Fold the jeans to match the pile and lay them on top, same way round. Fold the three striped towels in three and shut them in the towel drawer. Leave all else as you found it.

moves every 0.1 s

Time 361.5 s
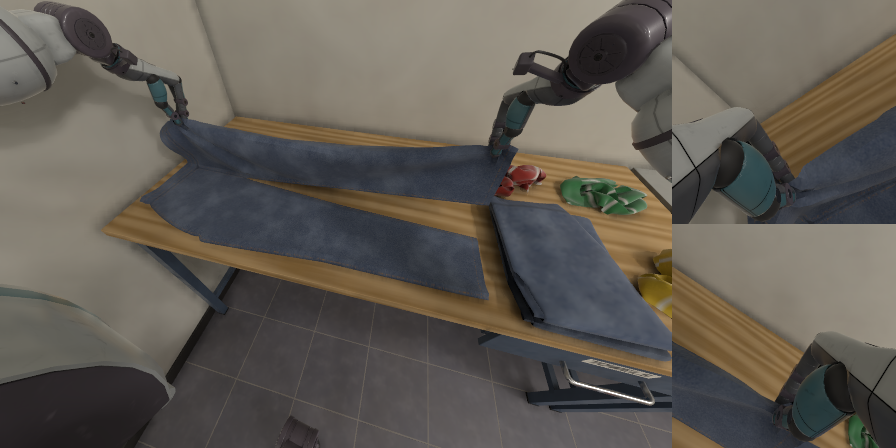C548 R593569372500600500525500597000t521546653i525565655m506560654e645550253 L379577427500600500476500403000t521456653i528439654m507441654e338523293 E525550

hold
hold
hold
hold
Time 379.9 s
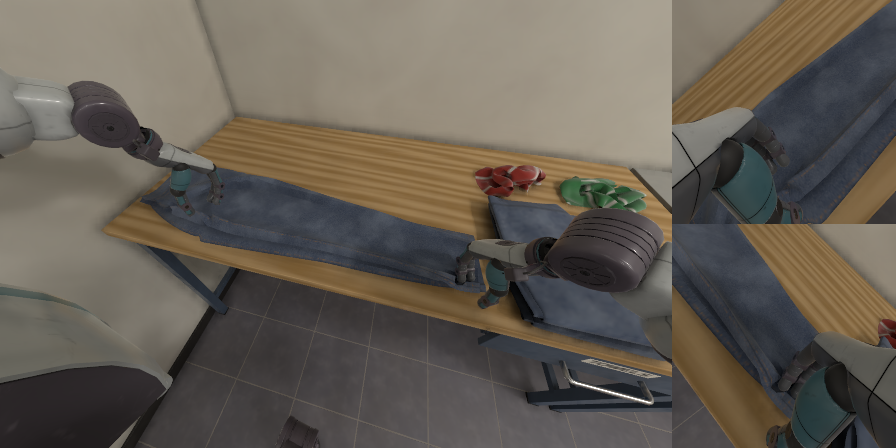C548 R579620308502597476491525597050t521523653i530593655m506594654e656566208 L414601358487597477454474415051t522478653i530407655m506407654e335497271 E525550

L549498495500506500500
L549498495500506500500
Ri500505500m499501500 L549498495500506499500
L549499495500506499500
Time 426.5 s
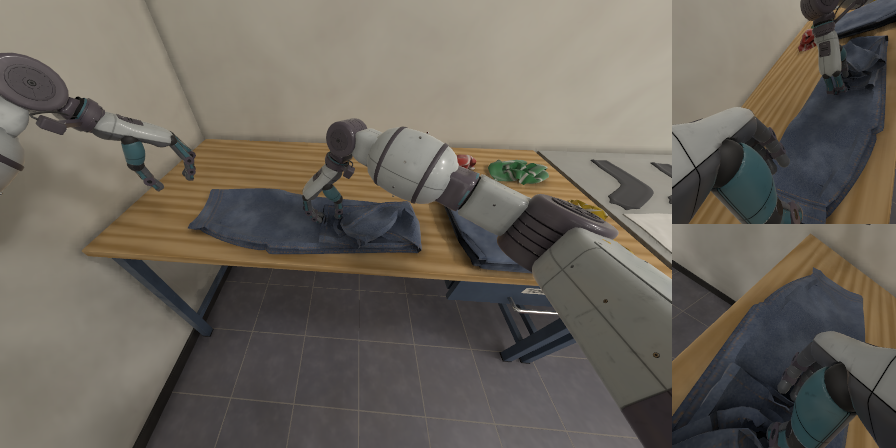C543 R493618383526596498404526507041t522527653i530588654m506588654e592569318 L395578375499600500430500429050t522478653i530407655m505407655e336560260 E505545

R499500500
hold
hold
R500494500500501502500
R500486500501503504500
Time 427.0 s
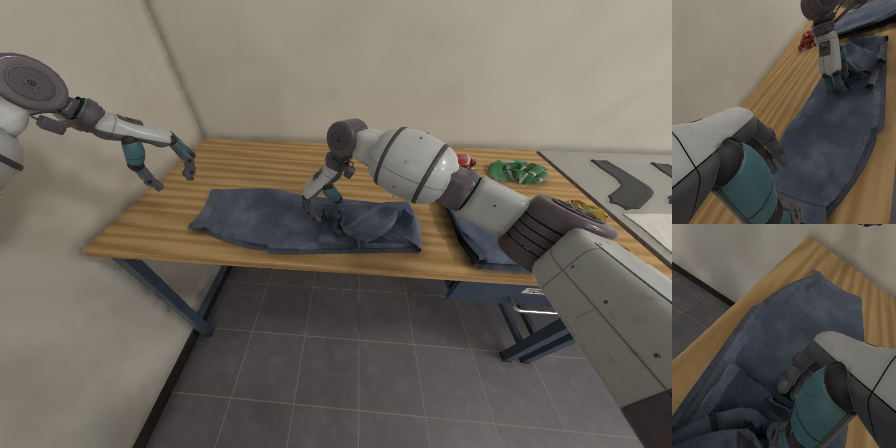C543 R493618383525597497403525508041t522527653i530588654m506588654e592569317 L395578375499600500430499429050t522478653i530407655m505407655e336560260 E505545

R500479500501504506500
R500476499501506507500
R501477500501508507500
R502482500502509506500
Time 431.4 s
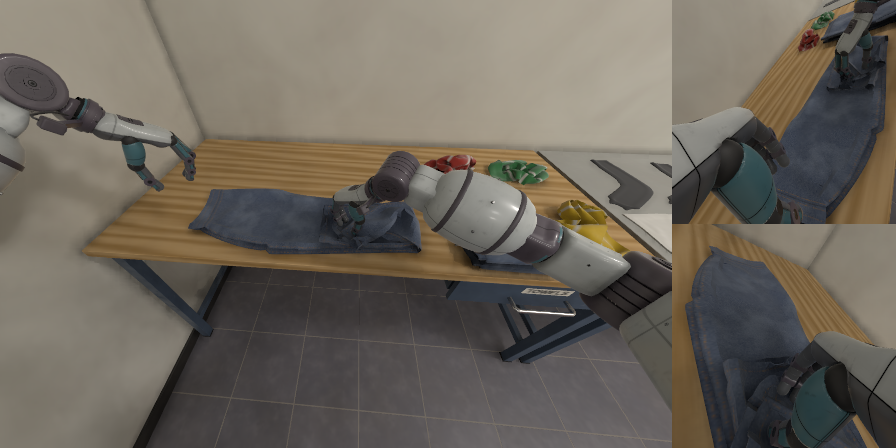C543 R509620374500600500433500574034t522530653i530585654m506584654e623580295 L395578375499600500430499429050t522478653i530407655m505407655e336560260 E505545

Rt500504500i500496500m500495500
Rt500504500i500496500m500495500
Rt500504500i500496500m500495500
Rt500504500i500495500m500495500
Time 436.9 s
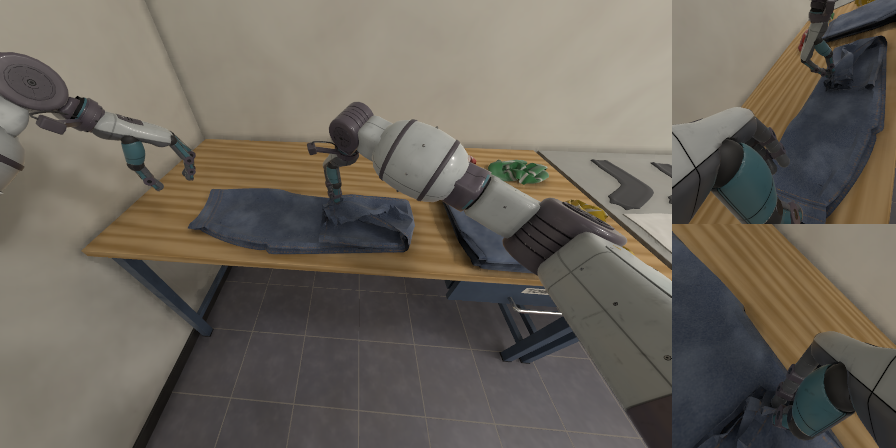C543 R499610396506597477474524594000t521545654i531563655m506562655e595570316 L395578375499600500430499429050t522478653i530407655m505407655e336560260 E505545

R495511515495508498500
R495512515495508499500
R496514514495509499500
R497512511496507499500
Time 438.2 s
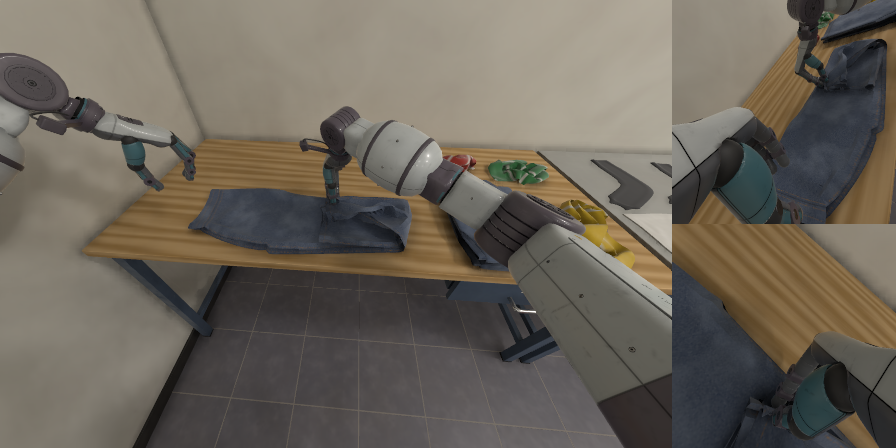C543 R496618404503594466491535593000t521545654i531563655m506562655e583570321 L395578375499600500430499429050t522478653i530407655m505407655e336560260 E505545

R501496499502501500500
R502491498503501500500
R503485496505501500500
R505481494506501500500
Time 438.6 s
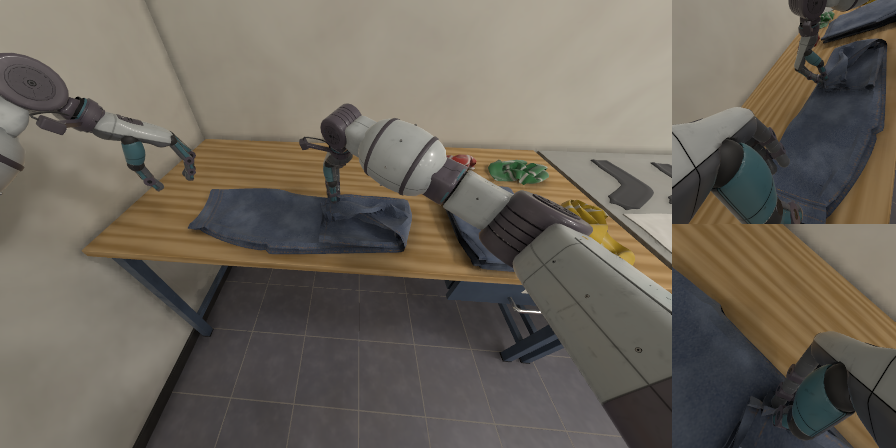C543 R497614403503595470492530595000t521545654i531563655m506562655e585569320 L395578375500600500430500429050t522478653i530407655m505407655e336560260 E505545

R506479493506501500500
R506479493506501501500
R507481494506501501500
R507481494506501500500
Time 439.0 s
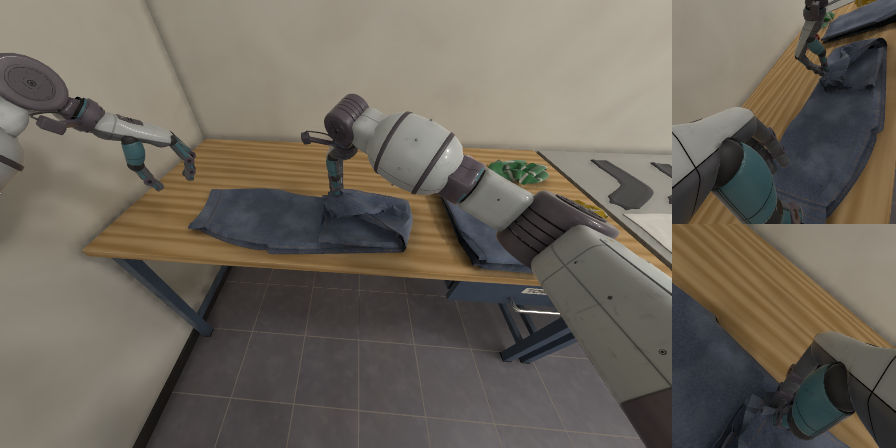C543 R500606400501598479493521598000t521546654i531563655m506562655e592568318 L395578375500600500430500429050t522478653i530407655m505407655e336560260 E505545

R508481493505502500500
R507481493504503500500e513492497
R509482494504503500500e513491497
R509482494504503500500
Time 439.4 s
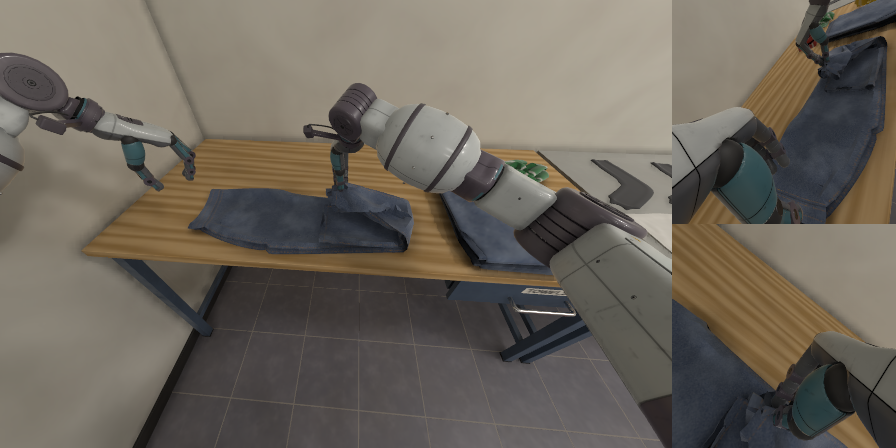C543 R503598398501599487497513599000t521546654i531563655m506562655e598565317 L395578375500600500430500429050t522478653i530407655m505407655e336560260 E505545

R510483493503503500500
R510483493503503500500
R511483493503503500500
R511484493503503499500
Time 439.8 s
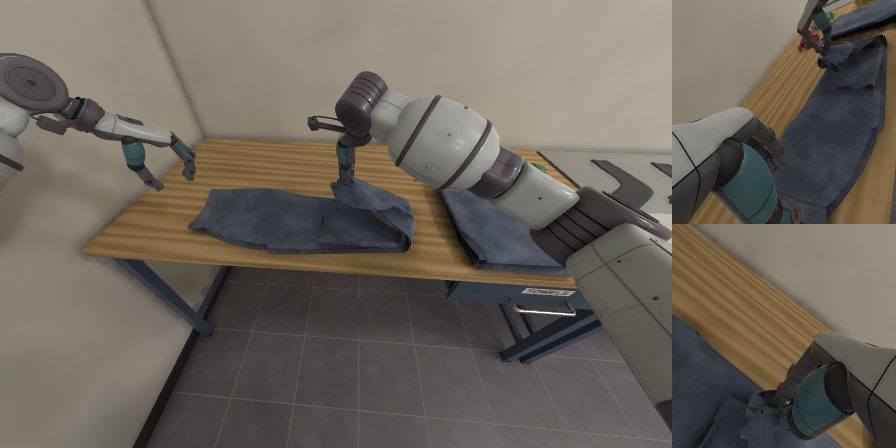C543 R507591395500600492501508600000t521546654i531563655m506562655e603563315 L395578375500600500430500429050t522478653i530407655m505407655e336560260 E505545

R512484493503503499500
R512484492503503500500
R514484492503503500500
R514485493503503500500e514492494
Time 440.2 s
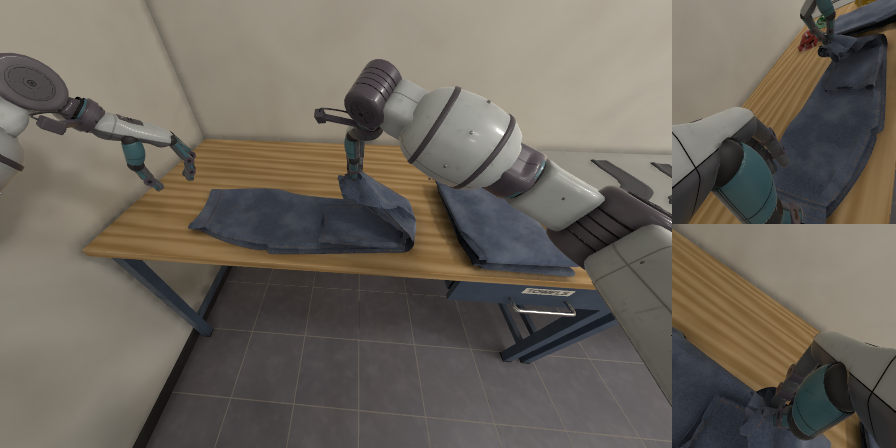C543 R513584392500600497506503600000t521546654i531563655m506563655e608561312 L395578375500600500430500429050t522478653i530407655m505407655e336560260 E505545

R511487494503502499500
R508491495502501499500
hold
R501499500
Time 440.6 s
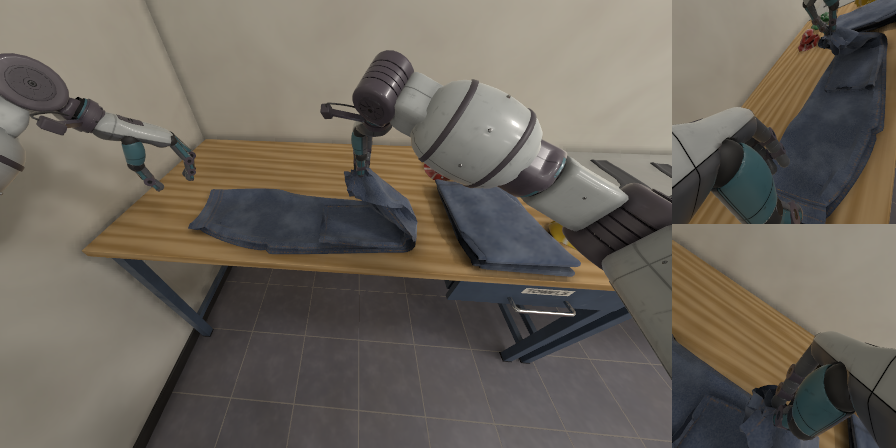C543 R516580391500600500508500600000t521546654i531563655m506563655e612559311 L394578375500600500430500429050t522478653i530407655m505407655e336560260 E505545

hold
hold
hold
hold
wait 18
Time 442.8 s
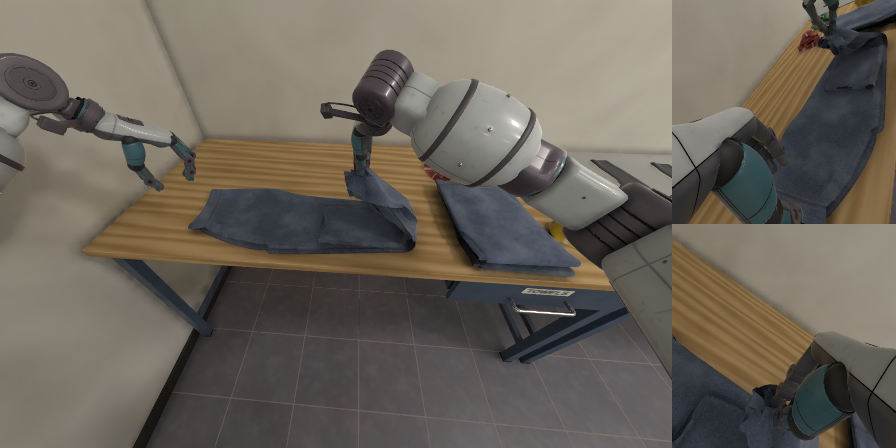C543 R517580391500600500508500600000t521546654i531563655m506563655e612559311 L395578375499600500430499429050t522478653i530407655m505407655e336560260 E505545

R500500500499500500500 L508501496502501500500t500497500i500504500m500504500
R500499500497500501500 L517501491504502499500t500499500i500501500m500501500
R500499501496500501500 L528501486506502499500t500491499i500505499m500503499
R501499501495501500500 L535501482508503498500t500499500i500502500m500502500
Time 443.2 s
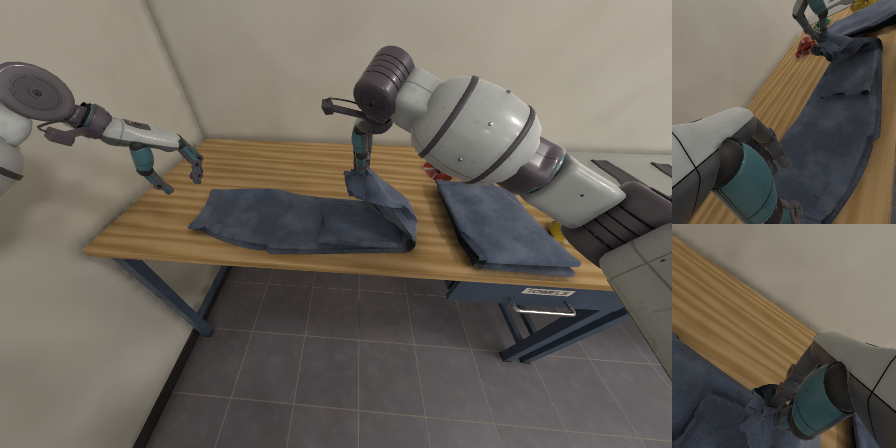C543 R517580391499600497507503600000t521546654i531563655m506563655e611559311 L401578372500600505428503430045t522475653i530410655m505409654e335559257 E505545

R501500501494501500500 L539502481508504498500i500501500m500501500
R500499501493500501500 L538503482508504498500t500493499i500505500m500503500
R500500502493500501500 L539502483509503498500t500499500i500501500m500501500
R500500502494500500500 L539502484509503498500t500496500i500503500m500502500
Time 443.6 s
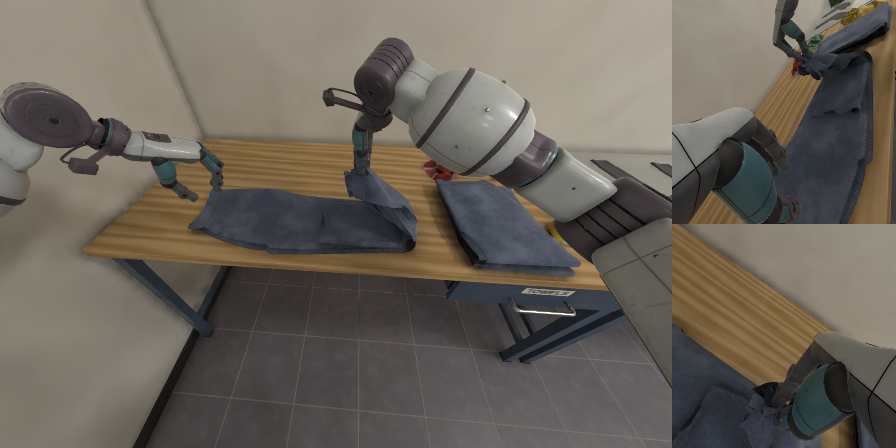C543 R517580391499599486508514599000t521546654i531563655m506563655e609558313 L420579364503598519425514436037t522470653i530414654m505412654e333557251 E505545

R500499502494500500500 L540502484508504497500t500503500i500497500m501500500
R500499502494500500500 L539502485508504497500t500502500i500498500
R500500502494500500500 L539502486509504498500
R500500502494500501500 L539501487509504498500e504511505
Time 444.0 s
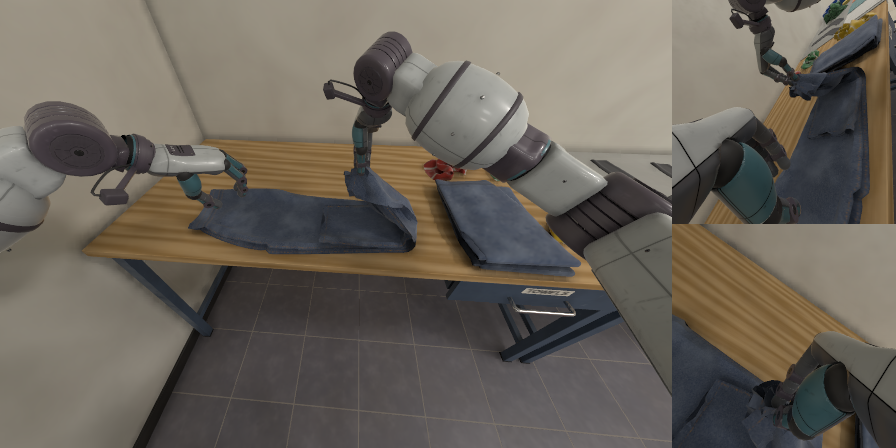C543 R517580391498597477508523597000t521546654i531563655m506562655e606557315 L437580359506595531422524442040t522472653i530412654m506412654e333560251 E505545

R500500502494500501500 L540502488508504498500m499500500e506517508
R501501502493500500500 L540501490508504498500e508521511
R500500502494500500500 L540501491509504498500e511525513
R500500502494500501500 L539501492509503498500e514530515
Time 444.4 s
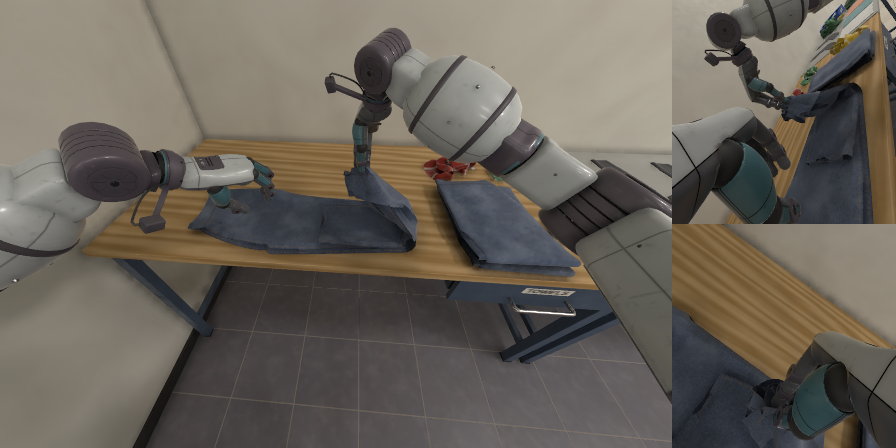C543 R517580392497595468508532594000t521546654i531563655m506562655e603556316 L454580355510590542420532450040t522472653i530412654m505412654e337568256 E505545

R500500502494500501500 L539501492509503498500
R500500502493500500500 L540501493509504498500
R500500502493500500500 L540501495508504498500
R500500502494500501500e494494504 L540501497508504498500
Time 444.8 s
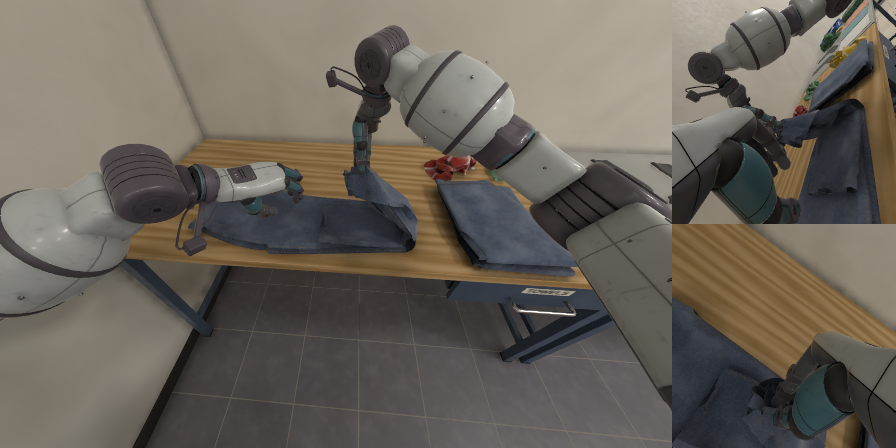C543 R517580392497591459507541591000t521546654i531563655m506562655e599555318 L471580353515584552418540459040t522472653i530412654m505412654e346582264 E505545

R501500502493500501500 L539501498507503498500
R501500503492500500500e494488504 L540500498507502499500
R500501503492500500500e493486505 L540499498507502499500
R500501503492500501500e493487505 L540500499506503499500
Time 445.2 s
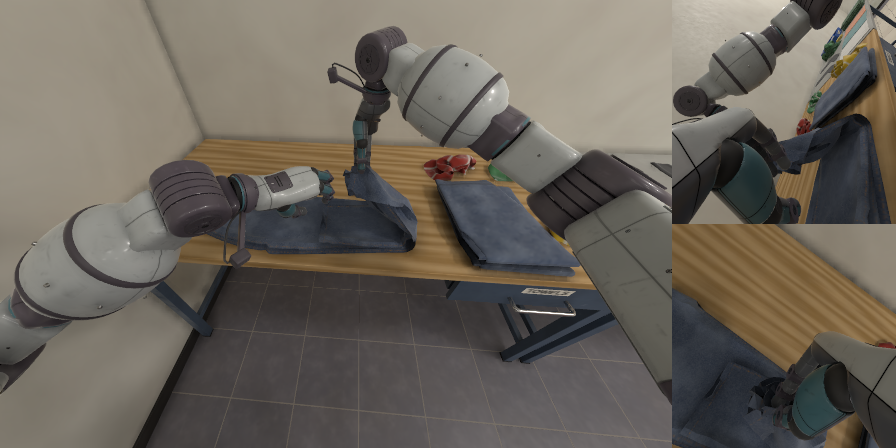C543 R517580393496586449507552585000t521546654i531563655m506562655e597551320 L488580353518578559418545466040t522472653i530412654m505412654e359596274 E505545

R500501502492500501500e493489504 L541500499506503499500
R500500502492500501500 L541499499506503499500
R500500502492500501500e491489505 L541499499506503498500
R500501502492500500500 L541499500506502498500
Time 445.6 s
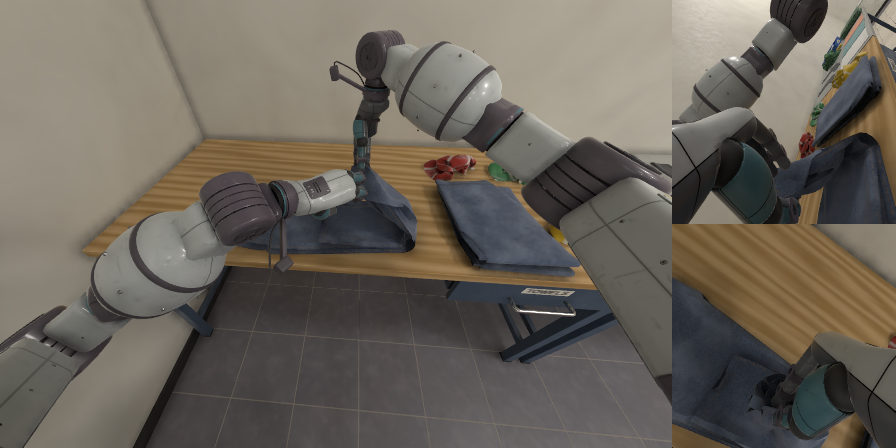C543 R517580393495579438506562578000t521546654i531563655m506562655e593547322 L506580353522573565417549473040t522472653i530412654m505412654e375607283 E505545

R500500503492500500500e489489505 L541498501507502499500
R500500503492500501500e490487505 L539498502507503499500
R501500502494501501500 L532499502505502499500
R500501501496501500500e495493502 L524499501503502499500
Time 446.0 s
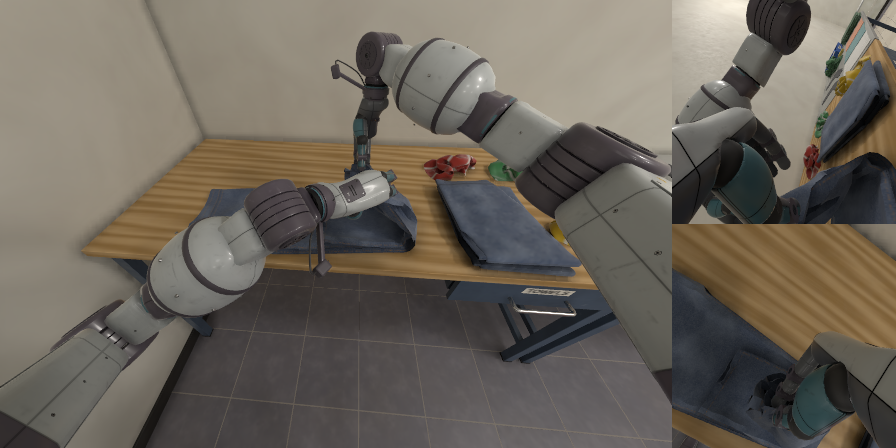C543 R517580393494572431506570571000t521546654i531563655m506562655e589543324 L521579354524567570417552479040t522472653i530412654m505412654e390614289 E505545

R500500500498500500500e497493502 L513499500502501499500
hold
hold
hold
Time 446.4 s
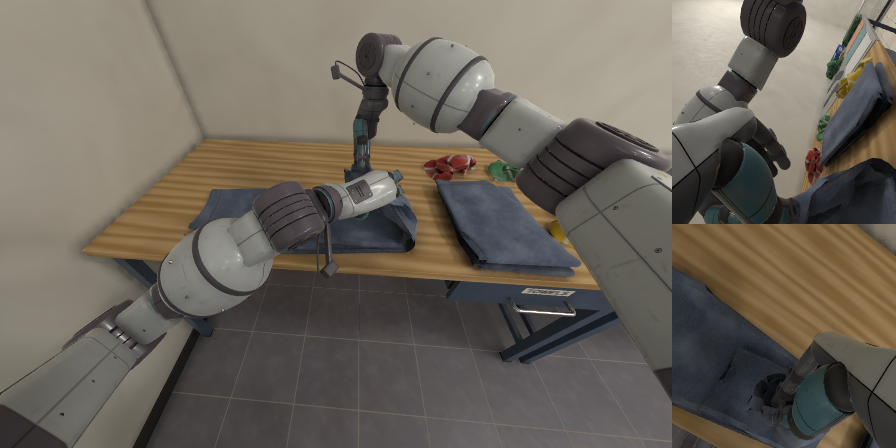C543 R517580394494571430506571571000t521546654i531563655m506562655e589541324 L523578354525566571417552480040t522472653i530412654m505412654e393616290 E505545

L500500500
hold
L500499499
hold
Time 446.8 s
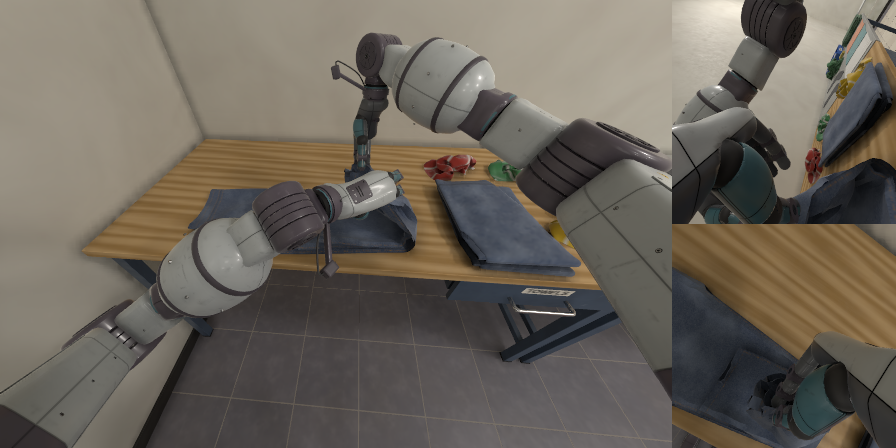C543 R517580393494571430506570571000t521546654i531563655m506562655e589541324 L523578354525566571417553481040t522472653i530412654m505412654e393616290 E505545

L500499500
hold
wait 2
L503503500
L506506500
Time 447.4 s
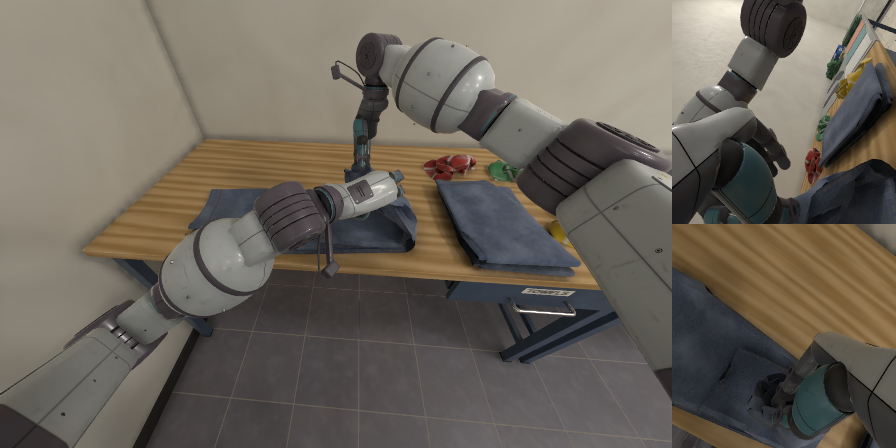C543 R517580393494571430506570571000t521546654i531563655m506562655e589541324 L524579354525566570417553480040t522472653i530412654m505412654e394616290 E505545

L510511501
L512513502
L513514503
L513514503
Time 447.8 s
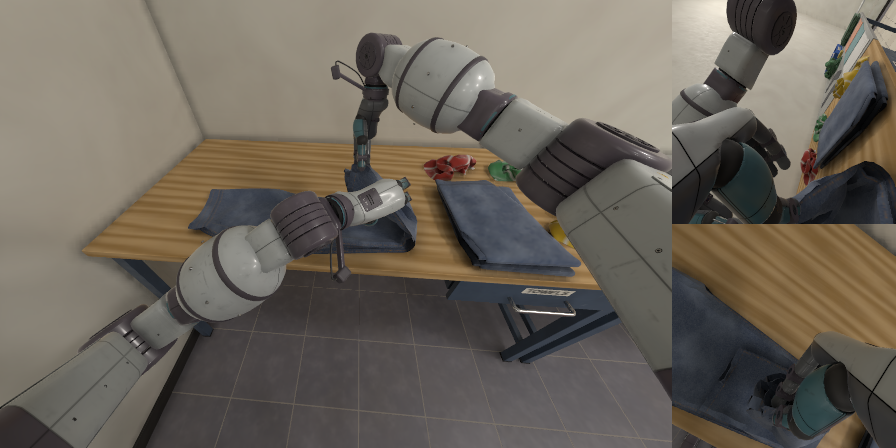C543 R517580393494571430506570571000t521546654i531563655m506562655e589541324 L529584355525566570417552480040t522472653i530412654m505412654e398619289 E505545

L512514503
L511513503
L510513504
L510513504
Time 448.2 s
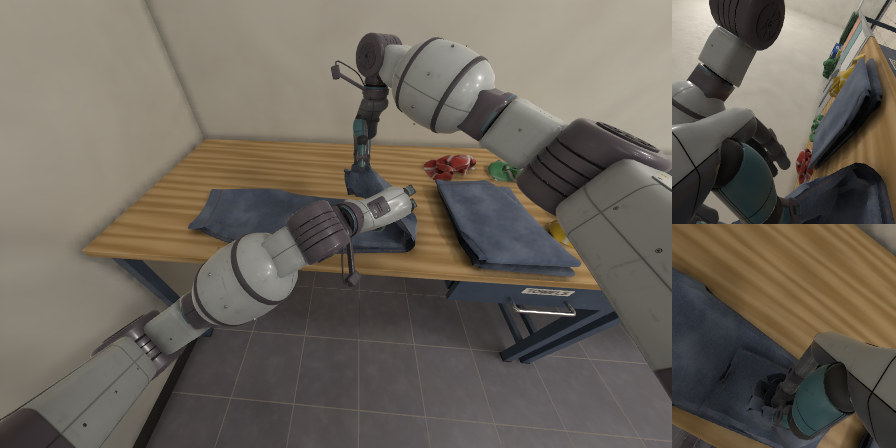C543 R517580393494571430506570571000t521546654i531563655m506562655e589541324 L534590357525566570417552480040t522472653i530412654m505412654e402623288 E505545

L510513504
L509513504
L508513505
L507513505
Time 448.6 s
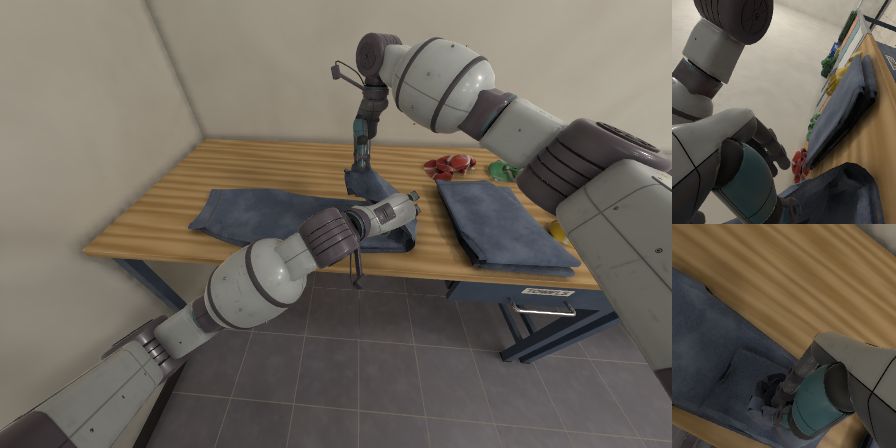C543 R517580393494571430506570571000t521546654i531563655m506562655e589541324 L538596359525566571417552480040t522472653i530412654m505412654e405625286 E505545

L507513506
L507512507
L506512509
L505512511
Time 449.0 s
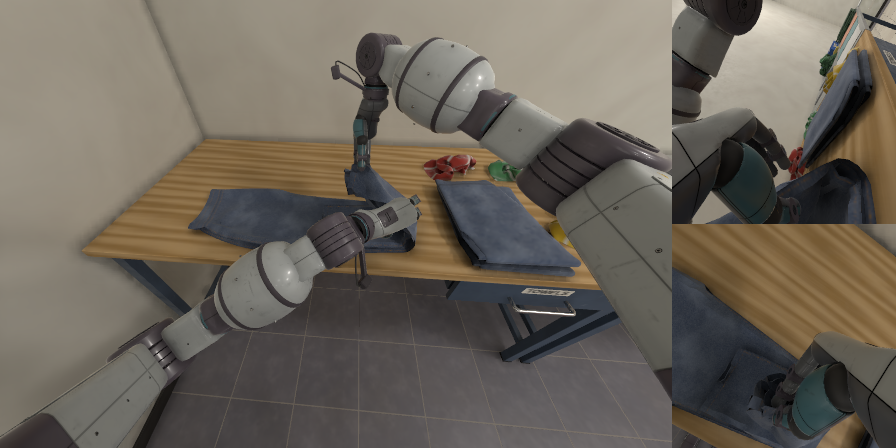C543 R517580393494571430506570571000t521546654i531563655m506562655e589541324 L540601362525566570417552480040t522472653i530412654m505412654e407627285 E505545

L504511513
L503511514
L502509512
L502506508
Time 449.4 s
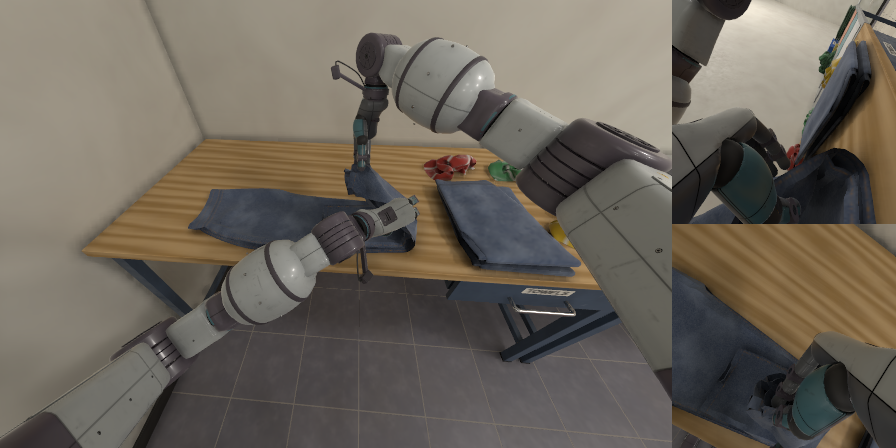C543 R517580393494571430506570571000t521546654i531563655m506562655e589541324 L542605368525566570417552480040t522472653i530412654m505412654e408627286 E505545

L501503504
hold
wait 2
Lt500497500i500503500m500503500
Lt500496500i500505500m500505500
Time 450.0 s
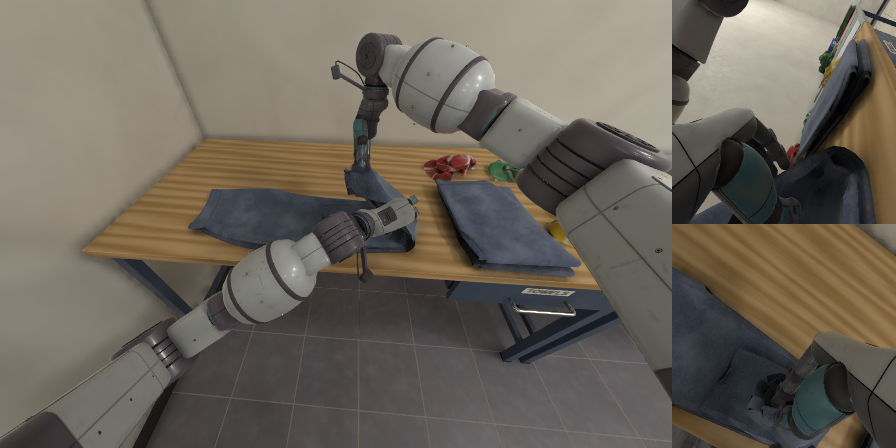C543 R517580393494571430506570571000t521546654i531563655m506562655e589541324 L542606368525566571417552481040t522472653i530412654m505412654e409627286 E505545

hold
Lt500497500i500505500m500505500
Lt500497500i500505500m500505500
Lt500497500i500505500m500505500
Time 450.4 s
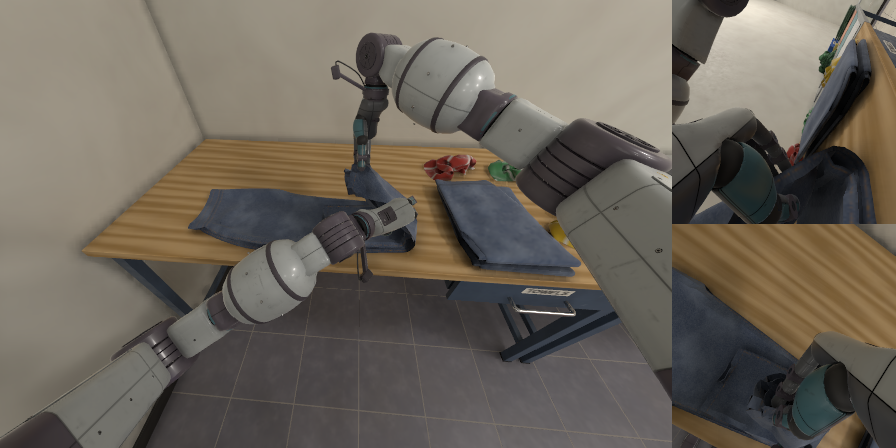C543 R517580393494571430506570571000t521546654i531563655m506562655e589541324 L542606368525566571417552480028t522468653i530419655m505419654e409627286 E505545

Lt500497500i500505500m500505500
Lt500497500i500505500m500505500
Lt499496500i500505500m500505500
Li500505500m500505500
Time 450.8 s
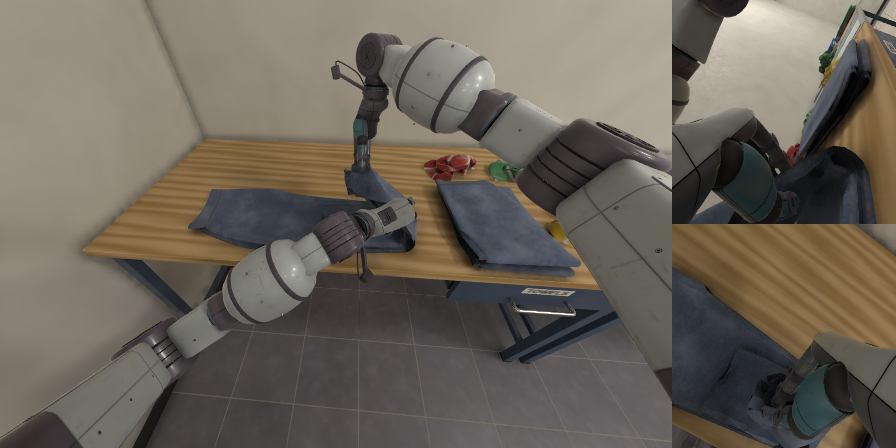C543 R517580393494571430506570571000t521546654i531563655m506562655e589541324 L542606368525566571417552480019t522464653i530425655m505425654e409627286 E505545

Lt500496500i500505500m500505500
Lt500496500i500505500m500505500
Lt500496500i500505500m500505500
Lt500496500i500506500m500505500
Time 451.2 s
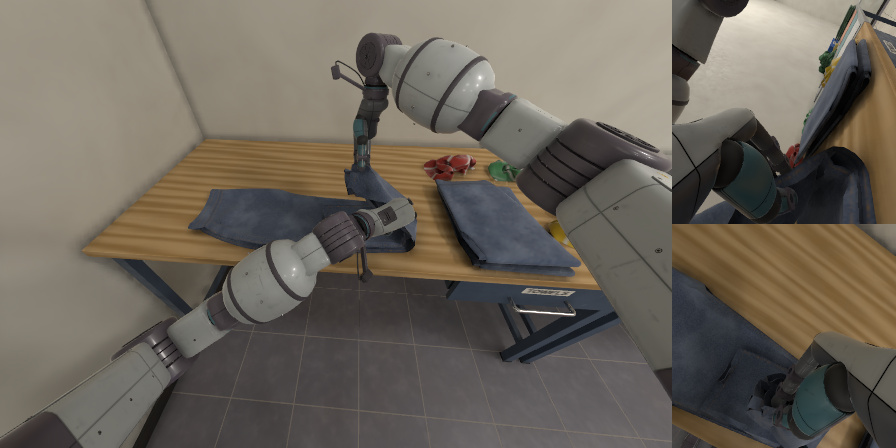C543 R517580393494571430506570571000t521546654i531563655m506562655e589541324 L542606368525566571417552480009t521460653i530430655m505431655e409627286 E505545

Lt500496500i500506500m500505500
Lt500496500i500506499m500505500
Lt500495500i500506499m500505500
Lt500494500
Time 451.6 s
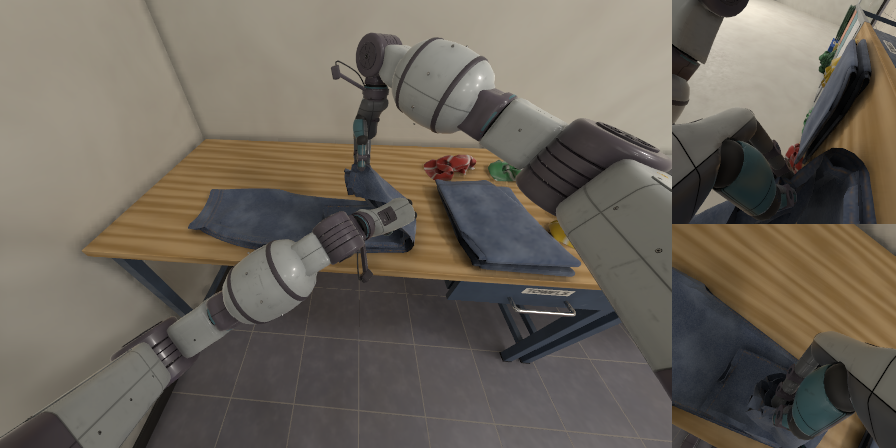C543 R517580393494571430506570571000t521546654i531563655m506562655e589541324 L542606368525566571417552480001t521457654i530436655m505436655e409627286 E505545

Lt500493499
Lt501495499
Lt502485495i499510496m501505497
Lt503474491i499517493m501509495
Lt504467486i499522490m501511494
hold
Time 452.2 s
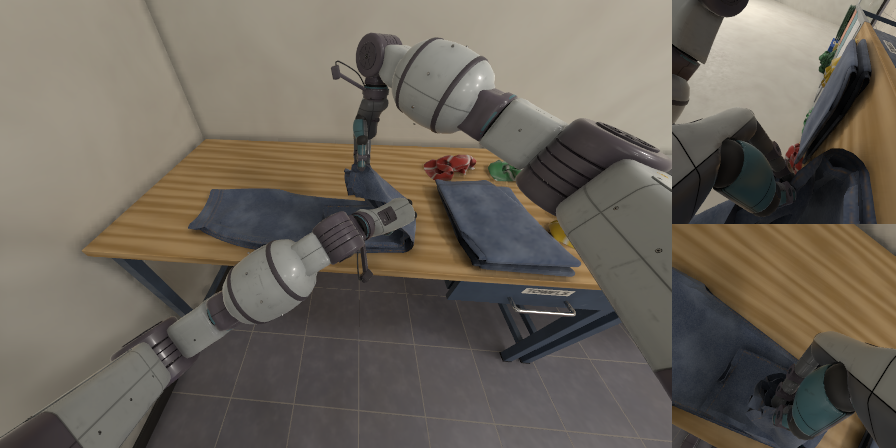C543 R517580393494571430506570571000t521546654i531563655m506562655e589541324 L542606368525566571417552480000t521455654i530437655m505440654e409627286 E505545

Lt504468487
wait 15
R498502500501500500500 L498500499500499499500
R495506500503500499500e503496499 L497501497499497497500
R493510499506500499500e508493498 L495502494498495495500
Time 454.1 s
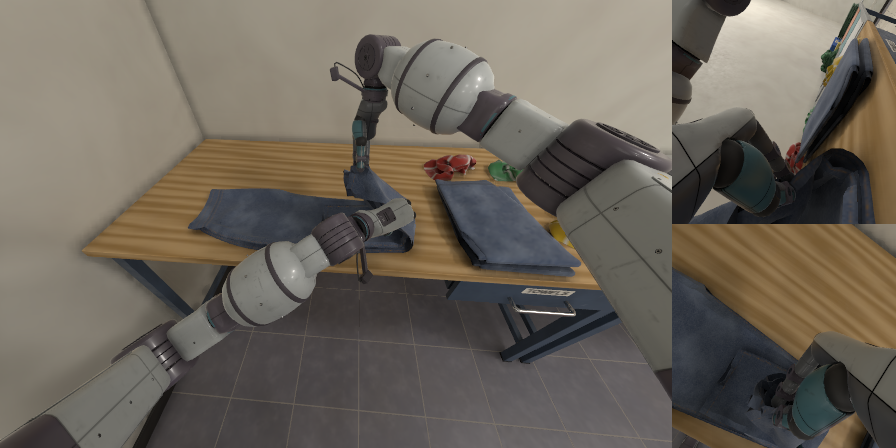C543 R516581393494572431506570572000t521546654i531563655m506562655e589541324 L541606368525566571418553479000t520455654i529437655m504440654e409629284 E505545

R492512499508500499500e511496496 L493502493497493494500
R492514498508500500500 L493502492497492494500
R492515499508500500500 L493503493497492494500
R491515499508500499500 L493503493497492494500
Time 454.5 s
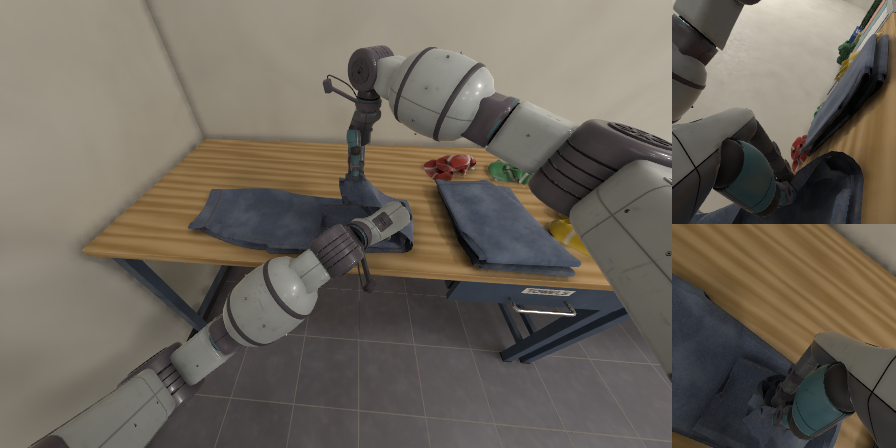C543 R513588393495580440506560579000t521546654i531563655m506562655e593541323 L538607365524567570426560468000t520455654i529437655m504440654e413636274 E505545

R490515499509500499500 L492503493497492494500
R490515498509500500500 L492502492498492494500
R492515498508500500500 L493502492498492494500
R492515498508500499500 L493503492497492494500
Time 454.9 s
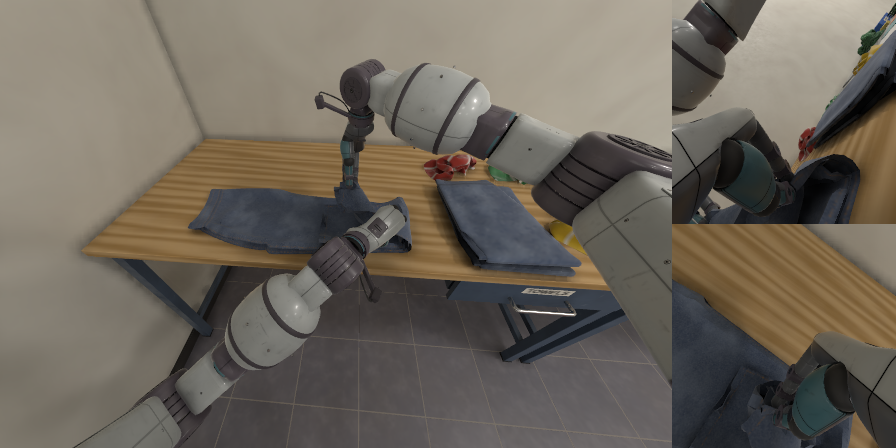C543 R509594393496587450507550586000t521546654i531563655m506562655e596545321 L535608362523568570436565458000t520455654i529437655m504440654e419643263 E505545

R491515499509500499500 L493503493497492494500
R490515499509500500500e504513497 L492502493497491494500
R491514498508500500500 L493502492497492494500
R493512498507500500500 L495503493498493495500
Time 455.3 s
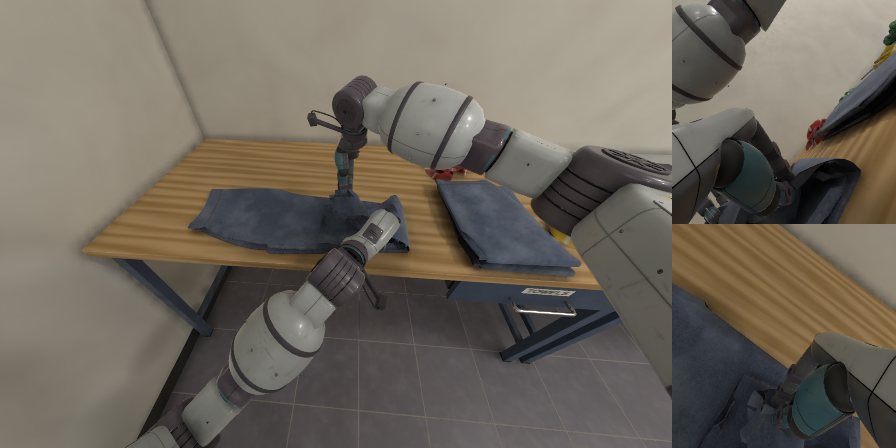C543 R505601393497592461507539592000t521546654i531563655m506562655e597549320 L531609359521570569448568448000t520454654i529437655m504440654e425648252 E505545

R495508499505500500500 L497502495499495497500
R497504501 L498500497500497498500
R499502501m501489494 L499500499
hold
